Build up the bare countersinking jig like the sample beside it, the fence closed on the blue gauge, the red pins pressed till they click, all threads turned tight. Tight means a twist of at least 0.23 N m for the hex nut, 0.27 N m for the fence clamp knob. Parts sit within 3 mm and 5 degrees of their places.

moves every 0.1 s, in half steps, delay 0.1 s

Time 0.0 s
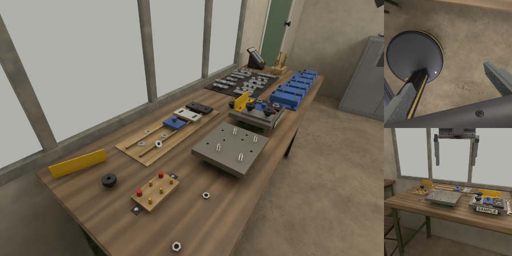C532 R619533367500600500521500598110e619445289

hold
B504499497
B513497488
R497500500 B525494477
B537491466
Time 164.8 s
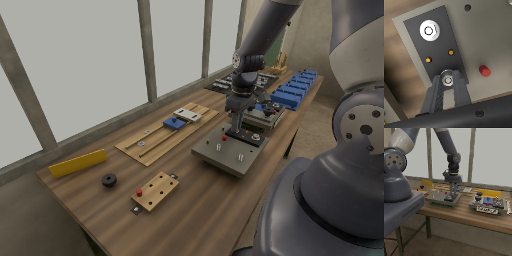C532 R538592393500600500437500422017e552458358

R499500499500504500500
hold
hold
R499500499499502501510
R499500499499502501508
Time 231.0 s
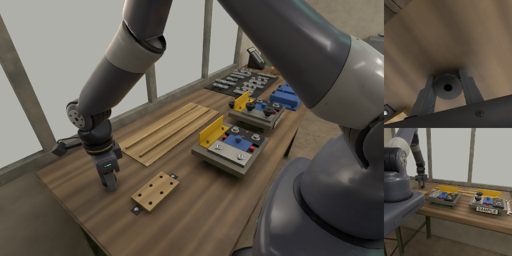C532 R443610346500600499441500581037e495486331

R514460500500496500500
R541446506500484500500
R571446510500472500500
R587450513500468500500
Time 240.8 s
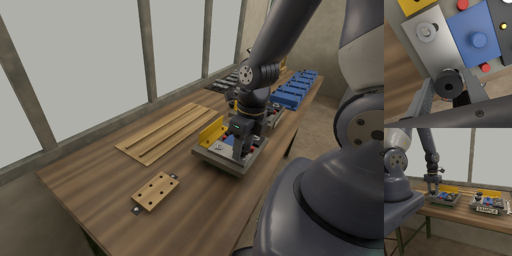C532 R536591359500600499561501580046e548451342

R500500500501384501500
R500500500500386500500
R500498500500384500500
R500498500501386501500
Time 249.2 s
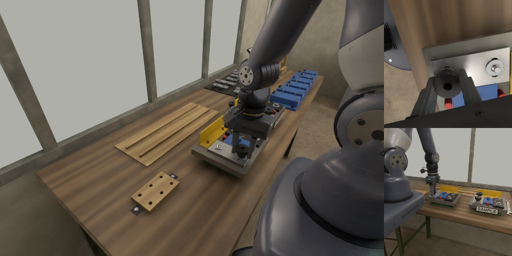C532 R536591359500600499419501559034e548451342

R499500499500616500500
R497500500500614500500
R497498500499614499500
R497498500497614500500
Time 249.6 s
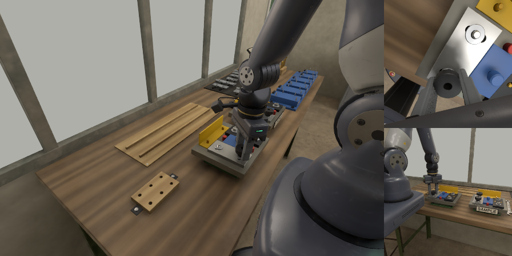C532 R536591359500600500490500599034e548451342

R497498500499614501500
R497498500499616501500
R497498500499616501500
R497498500499614501500
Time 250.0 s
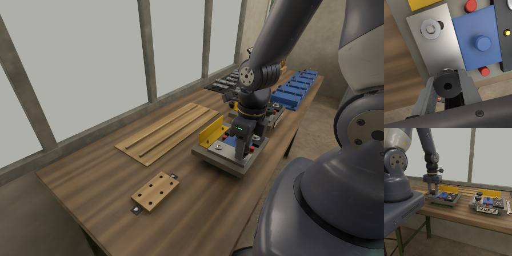C532 R536591359500600500568500574034e548451342

R497498500499616501500
R499498501499614501500
R499498501499614501500
R499498501499614501500
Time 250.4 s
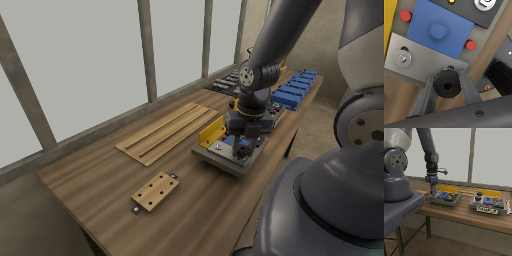C532 R536591359500600500600500497034e548451342

R499498501499614501500
R499498501499612501500
R499498501499612501500
R499498501499612501500
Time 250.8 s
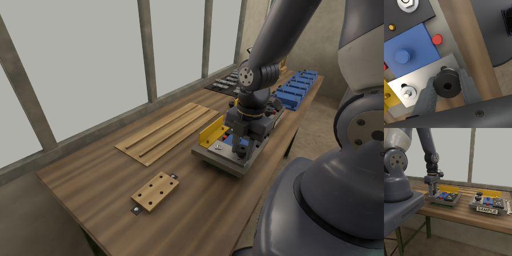C532 R536591359500600500564500423034e548451342

R499498501500612500500
R500498500500612500500
R500498500500612500500
R500498500500614500500
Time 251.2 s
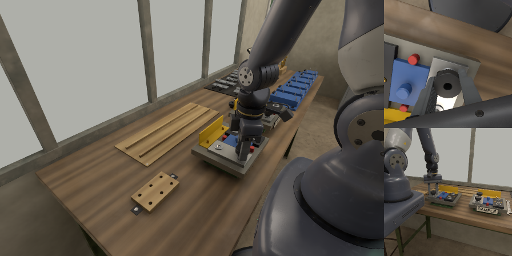C532 R536591359500600500486500401034e547451343

R500498500500606500500
R500498500500564500500
R500498500500524500500
hold
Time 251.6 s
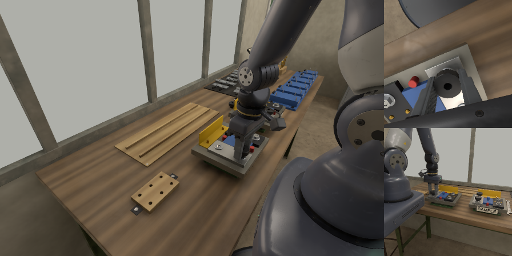C532 R536592359500600500432500427034e547451343

hold
R500498500500500500511
hold
hold
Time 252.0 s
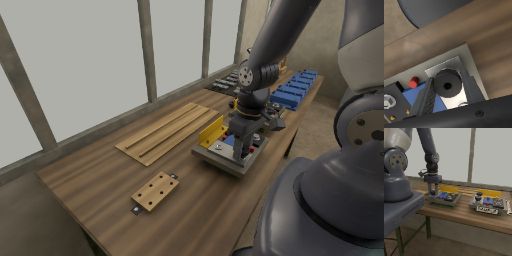C532 R536591359500600500431500428044e548451343

hold
R501500499500492500500
R501500499500452500500
R500500500500410500500
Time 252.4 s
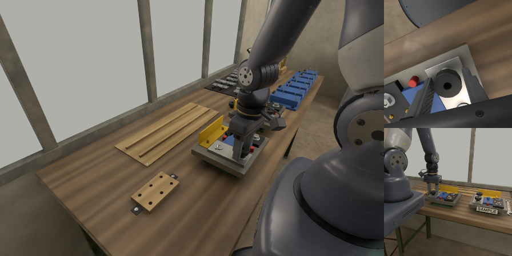C532 R536591359500600500436500423045e548451342

R500500500500392500500
R500500500500388500500
R500500500499386501500
R500500500499388501500
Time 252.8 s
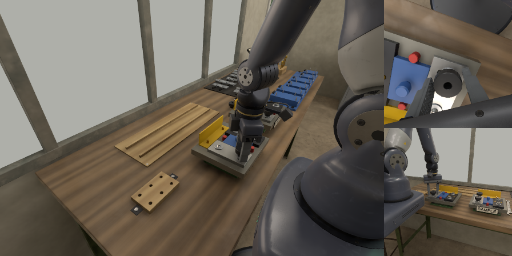C532 R536591359500600500511500401045e547451342

R503500500501388501500
R503498500501386501500
R500498500500388500500
R500500500500388500500
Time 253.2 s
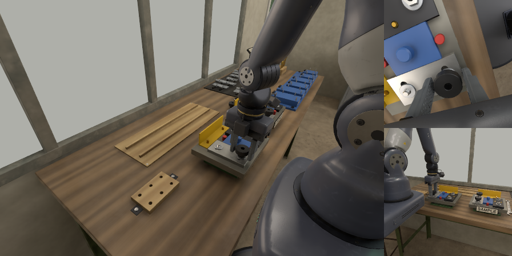C532 R536591359499600500582500443045e548451343

R500500500500388500500
R500500500500388500500
R500500500500390500500
R501500499500388500500
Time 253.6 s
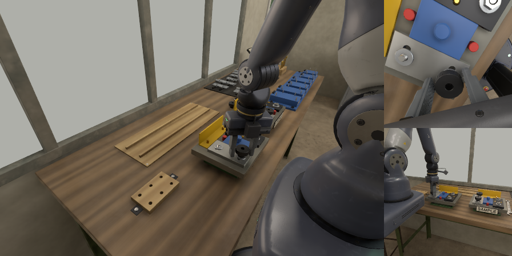C532 R536591359500600499597500523045e548451343

R501498499500386500500
R500498500500388500500
R501500501500388500500
R501500501500388500500
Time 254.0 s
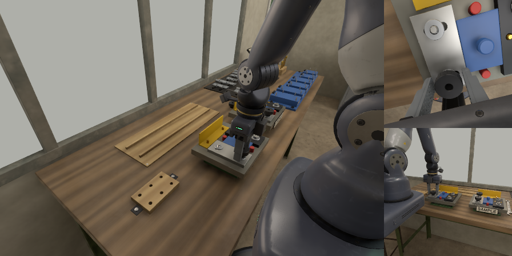C532 R536591359500600499548501588045e548451342

R501500499499386501500
R501500499499388501500
R500500500501388501500
R500500500501388501500
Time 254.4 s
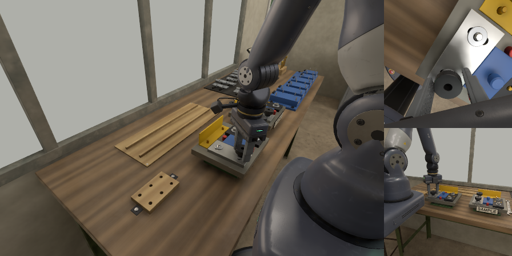C532 R536591359500600499466501594045e548451343

R500498500500388500500
R501498501500388500500
R501500501501388501500
R501500499501396501500
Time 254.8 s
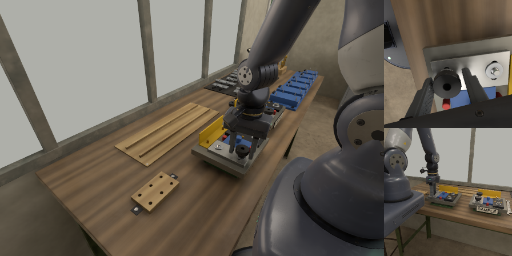C532 R536591359500600499407501537045e548451343

R501500499500434500500
R500500500500476500460
R500500500500496500460
R500498500500502500460
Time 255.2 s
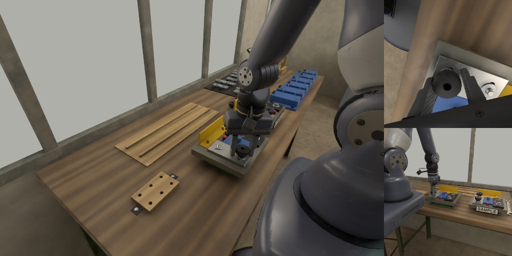C532 R536592359500600499400500497037e547451343

hold
R500498500500508500500
R500498500500548500500
R499498499500590500500
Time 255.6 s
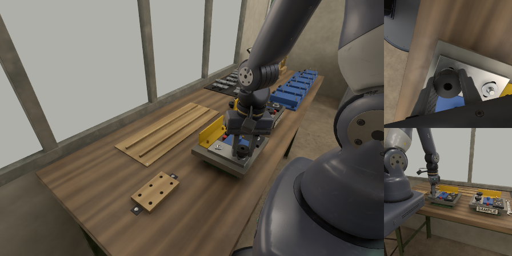C532 R536592359500600499400500503034e548451343

R499500499500610500500
R499500499500612500500
R499500499500614500500
R499500499500614500500
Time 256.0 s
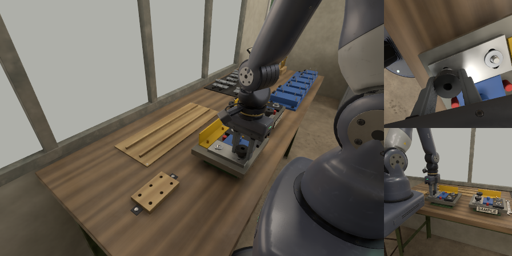C532 R536592359500600499433500574034e548451343

R497500500499614499500
R497500500499614499500
R497500500499614499500
R497500500499614499500
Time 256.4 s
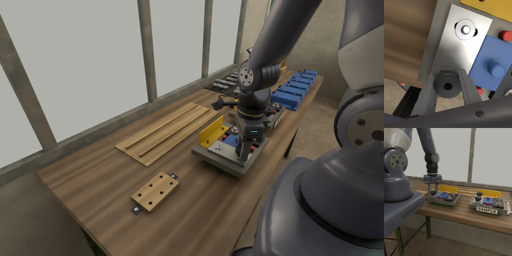C532 R536592359500600500511500599034e548451343

R497500500497614500500
R497500500499614501500
R497500500499614501500
R499500501499612501500
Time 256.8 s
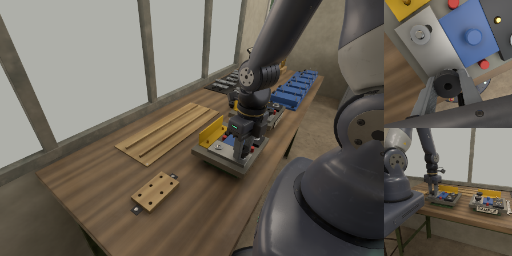C532 R536592359500600500582500557034e548451343

R499500501499614501500
R499500501499612501500
R499500501499612501500
R499500501499614501500
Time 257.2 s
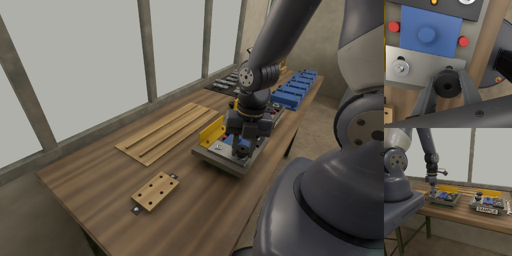C532 R536592359500600500597500477034e547451343

R499500501499614501500
R499500501499612501500
R499500501499614501500
R499500501500614500500
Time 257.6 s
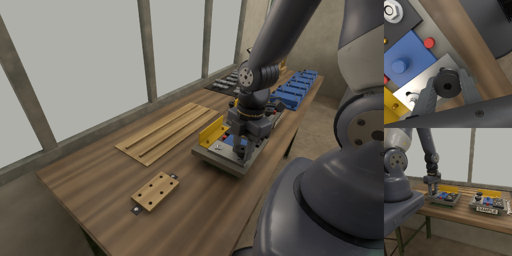C532 R536592359500600500547500412034e547451343

R499500501500614500500
R500500500500612500500
R500500500500612500500
R500498500500604500500
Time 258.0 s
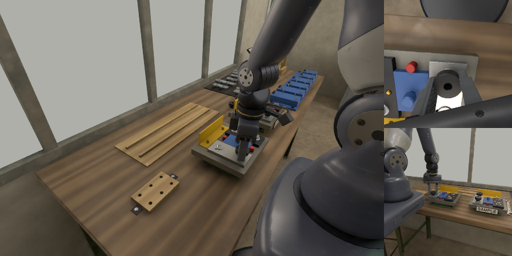C532 R536592359500600500464500407034e547451343

R500498500500566500500
hold
hold
R500498500500500500500
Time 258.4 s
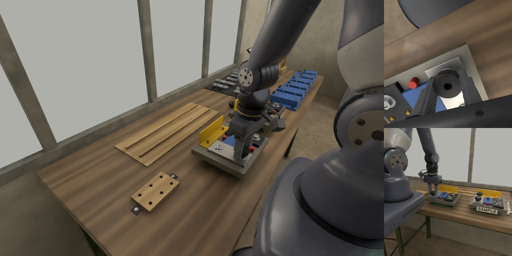C532 R536592359500600500431500427034e547451343

hold
R500498500500500500511
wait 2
R500500500
R500500500500492500500
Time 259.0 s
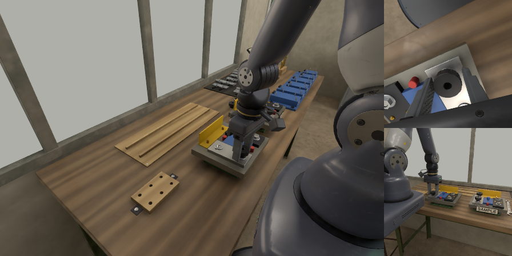C532 R536592359500600500431500428045e547451343

R500500500500452500500
R501500499500408500500
R501500499500388500500
R500500500500386500500
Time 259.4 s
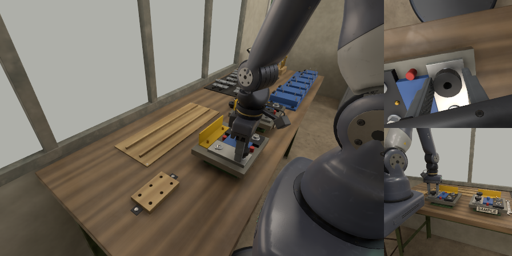C532 R536592359500600500461500408045e547451343

R500500500499384501500
R500500500499384501500
R503498500501384501500
R503498500501384501500
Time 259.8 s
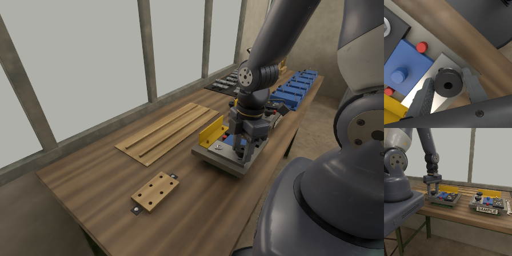C532 R536592359500600499545500411045e547451343

R500500500500386500500
R500500500500384500500
R500500500500382500500
R500500500500386500500
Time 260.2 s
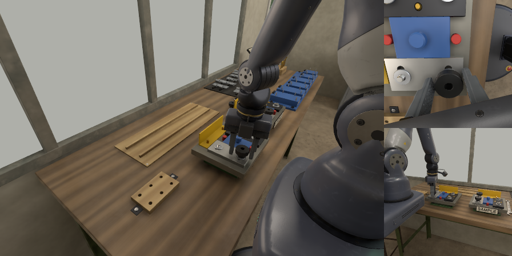C532 R536592359499600500597500477045e548451343

R500500500500384500500
R501500499500384500500
R501498499500382500500
R500498500500384500500
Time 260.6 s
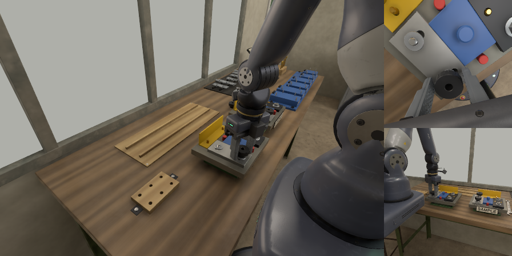C532 R536592359500600499580501560045e547451343

R501500501500384500500
R503500500500392500500
R501500499500432500500
R500500500500476500460
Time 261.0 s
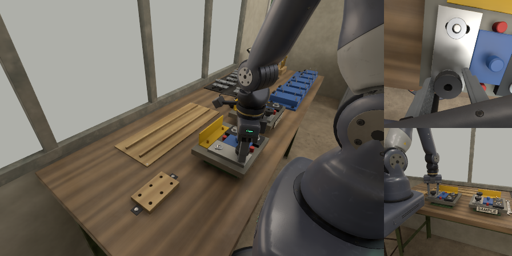C532 R536592359500600499508501600045e547451343

R500500500500496500460
R500500500500502500460
R500498500500502500465
R500498500500508500500
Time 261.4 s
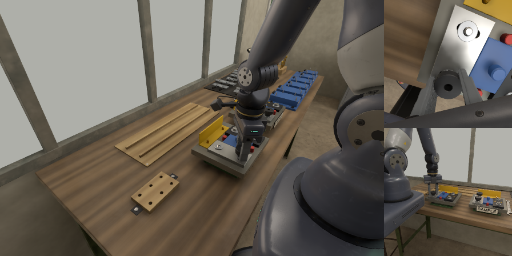C532 R536592359500600499497501600035e547452343

R500500500500548500500
R500500500500590500500
R500500500500610500500
R500500500500614500500
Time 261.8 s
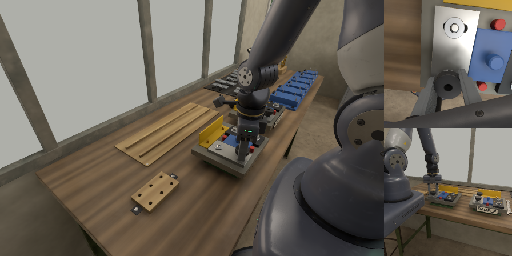C532 R536592359500600499531501595034e547452343

R500500500500616500500
R500500500500616500500
R500500500500614500500
R499500499500614500500
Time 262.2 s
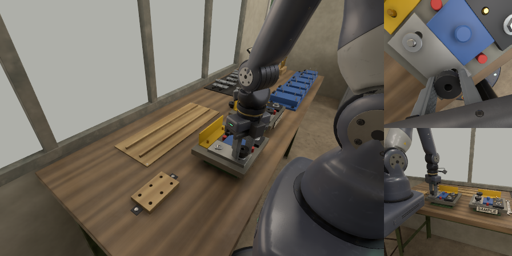C532 R536592359500600499592501538034e547452343

R499500499500614500500
R499500499500614500500
R499500499500614500500
R499500499500614500500
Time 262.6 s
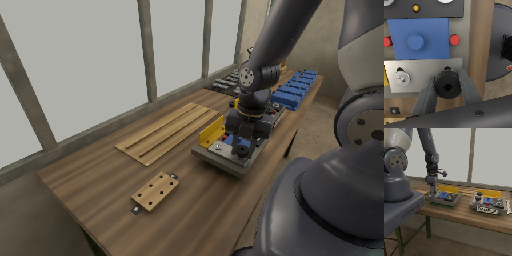C532 R536592359499600500589500455034e548451343

R499500499499614499500
R497500500499612499500
R497500500499614499500
R497500500497606500500
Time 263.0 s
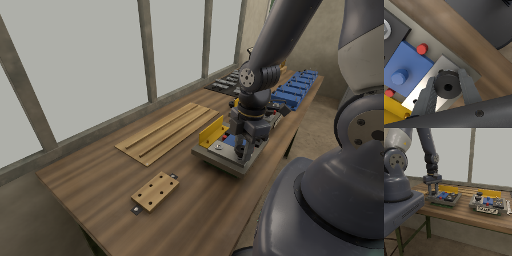C532 R536592359500600500525500403034e547451343

R497500500499566501500
R497500500499524501500
hold
R497500500500504500500
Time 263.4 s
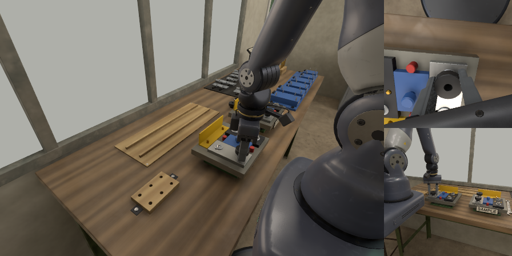C532 R536592359500600500476500403034e547451343

hold
hold
R497500500500502500511
hold
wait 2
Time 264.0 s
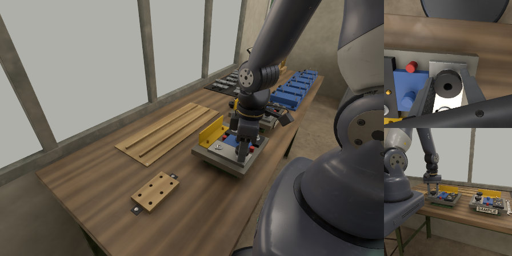C532 R536592359500600500475500403045e547452343

R501494501
R501474501
R501450501
R502422507500496500500
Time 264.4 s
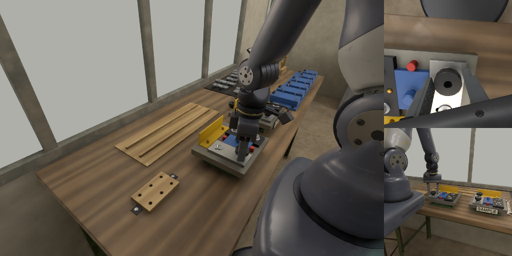C532 R536590359500600500474500403045e549450341

R503408523500484500500
R507426559500460500500
R512456594500436500507
R516478614499422499500
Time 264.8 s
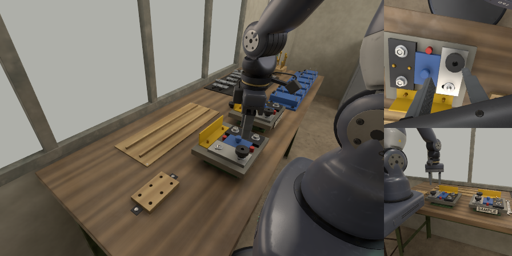C532 R537573365500600501489501401045e560444326

R517492616500420500500
R517500618500418500500
R517504618501418499500
R516508617503418500500
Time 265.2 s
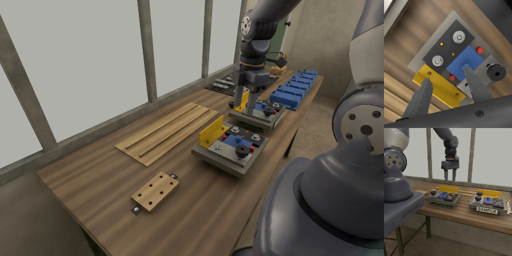C532 R540570390499600499546500411052e559448339

R517510616501420501500
R517512616500420500500
R517516616501418499500
R516520614503418500500
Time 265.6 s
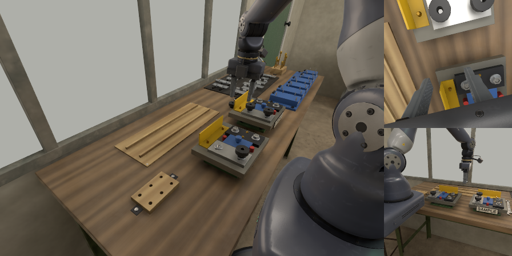C532 R543572416499600499588500453052e558456357

R516522614503420500500
R515524611501420501500
R515528611500420500500
R515532611503422500500
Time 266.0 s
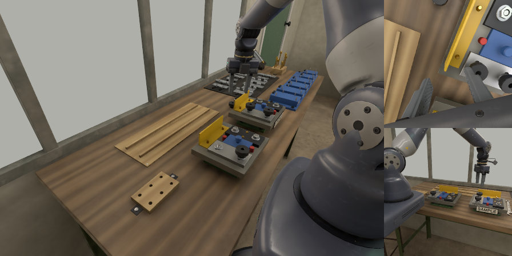C532 R546577441499600499599501512052e559470374

R514538607503424500500
R514550599503430500500
R512562586503440500500
R508562552501462501500
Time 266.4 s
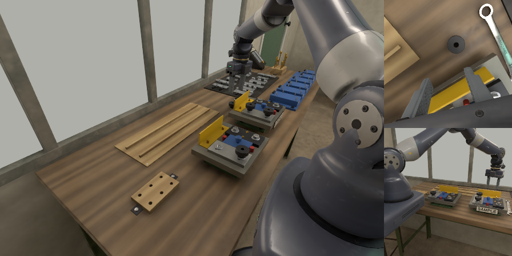C532 R549586464500600499578501563052e560491390

R502556518
R499534501503498500500
R499514499
R499502499
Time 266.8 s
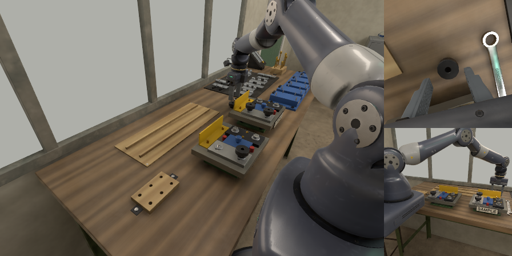C532 R550597472499600499566501575052e560505395

hold
hold
hold
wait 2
R501498496
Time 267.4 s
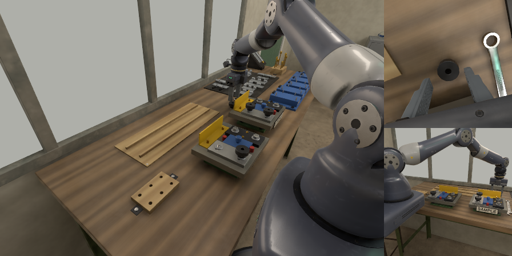C532 R550598472499600499566501575052e560505395

hold
hold
hold
R499508501
R497522503
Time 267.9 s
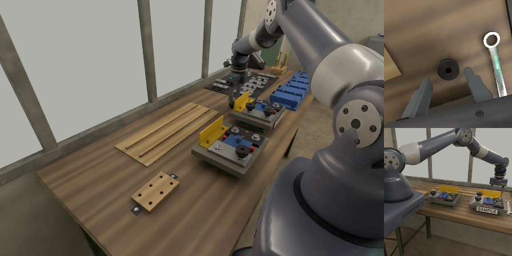C532 R550598471499600499566501575052e560505395

R499540501
R500550500501500499500
R500542497
R500524497
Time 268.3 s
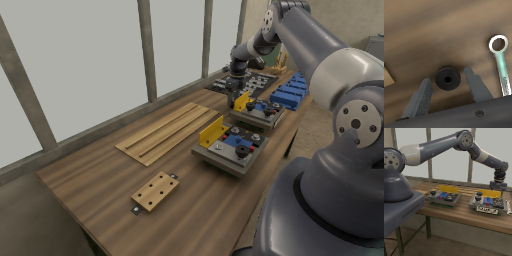C532 R550606472500600499566500575052e560511397

R501512499
R501508499
hold
hold
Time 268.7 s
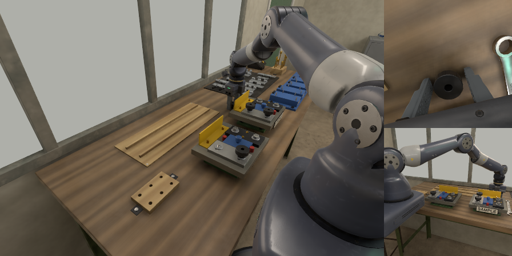C532 R550610472500600500566500575052e559513398

R501504499500500500460
R501504499500500500460
R500504497500500500460
R498504496500500500462
